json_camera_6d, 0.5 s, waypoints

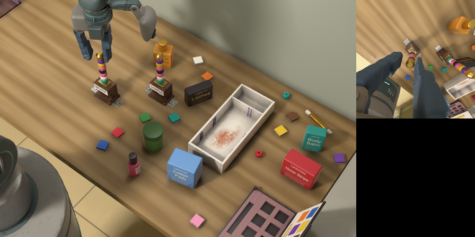R -185 -161 1367, 1 59 81, 100 7 -6, 31. Base. Camera 1176, 0 -59 -81
{"arm": {"position": [-0.185, -0.161, 1.367], "rotation": [0.092, -0.807, 0.583, 0.996, 0.069, -0.061], "gripper": 0.031}, "base": [0.000, 0.000, 0.000]}

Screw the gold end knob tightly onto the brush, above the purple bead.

{"arm": {"position": [-0.190, -0.171, 1.376], "rotation": [-0.850, -0.425, 0.312, 0.527, -0.688, 0.498], "gripper": 0.031}, "base": [0.000, 0.000, 0.000]}
